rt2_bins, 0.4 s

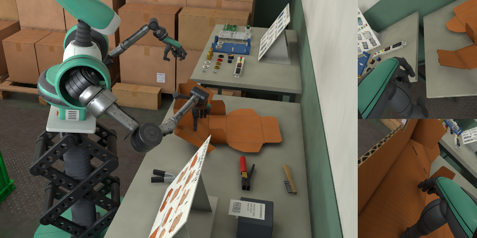R 521 15 51, -1 2 -100, 34 94 2, 96, tips 15 -12 123, 21 106 124, 4 106 126, -13 107 122, -28 105 102. L 476 412 192, 0 -11 -99, -100 1 0, 30, tips 16 -16 107, 16 -78 108, 6 -43 74, -10 -40 66, -21 -39 60. Base. Camera 157 -1586 993, 15 86 -49, 99 -16 2

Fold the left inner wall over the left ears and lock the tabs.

0 122 129 101 128 128 128 0 128 128 128 128 128 128 128 128 128 128 128 128 128 128 128 128 128 128 128 128 128 175 128 128 128 128 128 128 128 128 128 128 128 128 128 128 128 128 128 128
